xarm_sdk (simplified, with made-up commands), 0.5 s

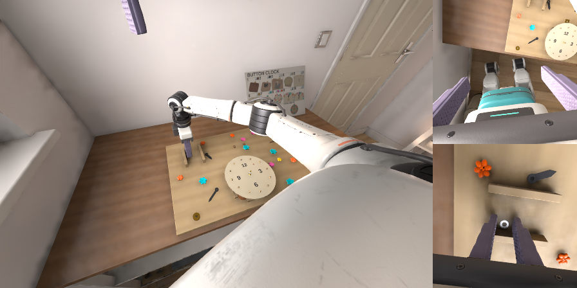R 589 -224 34, 0 0 -100, -95 31 0, 28. L 340 -30 531, 0 0 -100, 0 -100 0, 128. Base. Camera 136 -49 541, 57 -43 -70, -60 -80 0
right.set_servo_cartesian([589.2, -223.9, 33.7, 179.8, 0.2, -108.2])
right.set_gripper_position(187)
left.set_servo_cartesian([340.4, -29.7, 530.7, 180.0, 0.0, 0.0])
left.set_gripper_position(850)
base.move(0.0, 0.0, 0.0)

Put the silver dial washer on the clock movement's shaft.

right.set_servo_cartesian([589.1, -223.9, 29.1, 179.9, 0.2, -108.2])
right.set_gripper_position(60)
left.set_servo_cartesian([340.2, -29.5, 530.8, 180.0, 0.0, 0.1])
base.move(-0.2, 0.0, 0.0)
